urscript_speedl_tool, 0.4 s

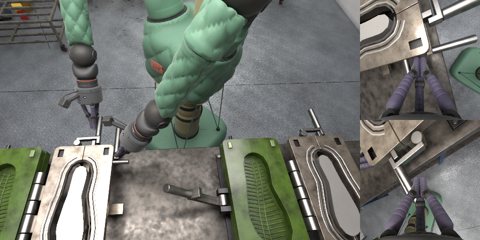R -293 688 413, 0 83 -56, -100 -1 -1, 2. L -186 683 302, -58 81 -11, -20 -1 98, 2. Camera 1523, 2 84 54, 100 -2 0

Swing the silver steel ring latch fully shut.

speedl(in_tool([0.001, -0.018, 0.002, 0.00, 0.00, 0.00]), a=5) # right
rq_move(254) # right
speedl(in_tool([0.003, 0.004, 0.002, 0.00, 0.00, 0.00]), a=5) # left
rq_move(254) # left
